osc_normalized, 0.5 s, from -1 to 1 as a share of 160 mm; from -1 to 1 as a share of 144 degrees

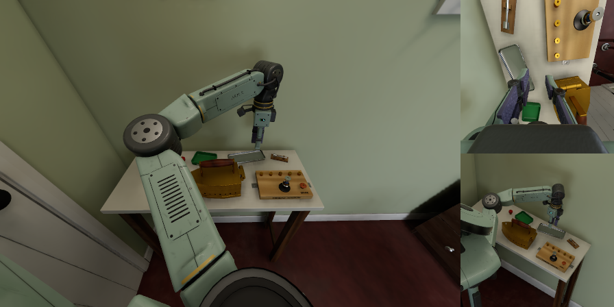R 731 110 151, -1 0 -100, -96 -28 1, 30. Base. Camera 234 31 520, 70 28 -66, 37 -93 0

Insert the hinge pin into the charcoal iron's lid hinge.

[0.514, -0.357, -0.352, 0.000, 0.000, -0.072, 0.49, 0.000, 0.000, 0.000]
